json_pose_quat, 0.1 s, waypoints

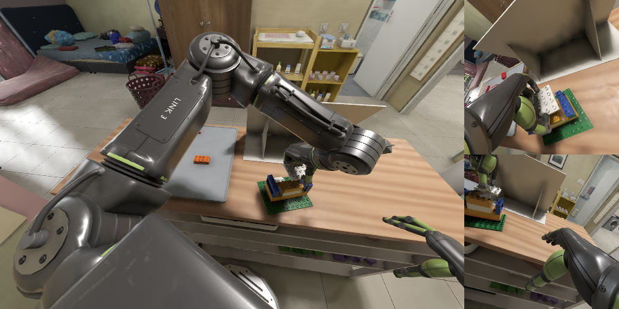R 392 -243 71, 15 39 -91, 91 31 28, 96, tips 15 -12 123, 21 106 124, 4 106 125, -13 107 122, -28 104 102. L 445 33 121, 0 1 -100, -70 -72 -1, 33, tips 15 -14 111, 16 -79 109, 6 -45 63, -10 -43 56, -22 -41 51. Base. Head 33 47. Camera 88 41 509, 57 38 -73, 55 -84 0
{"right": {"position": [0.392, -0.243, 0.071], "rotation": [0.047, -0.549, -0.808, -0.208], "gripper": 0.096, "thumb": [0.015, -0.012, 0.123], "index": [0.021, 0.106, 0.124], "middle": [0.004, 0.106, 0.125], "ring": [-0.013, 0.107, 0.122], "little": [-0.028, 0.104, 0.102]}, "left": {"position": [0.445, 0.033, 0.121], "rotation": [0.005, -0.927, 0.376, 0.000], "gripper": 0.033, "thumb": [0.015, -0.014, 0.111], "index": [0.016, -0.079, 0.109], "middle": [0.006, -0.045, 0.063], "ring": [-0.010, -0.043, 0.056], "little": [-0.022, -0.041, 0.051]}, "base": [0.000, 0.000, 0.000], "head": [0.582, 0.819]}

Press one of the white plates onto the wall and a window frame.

{"right": {"position": [0.392, -0.242, 0.072], "rotation": [0.046, -0.549, -0.808, -0.207]}, "left": {"position": [0.447, 0.014, 0.111], "rotation": [0.002, -0.922, 0.388, -0.003], "gripper": 0.017, "thumb": [0.017, -0.033, 0.106], "index": [0.018, -0.063, 0.104], "ring": [-0.010, -0.044, 0.055], "little": [-0.021, -0.041, 0.051]}, "base": [0.000, -0.001, 0.000], "head": [0.574, 0.819]}
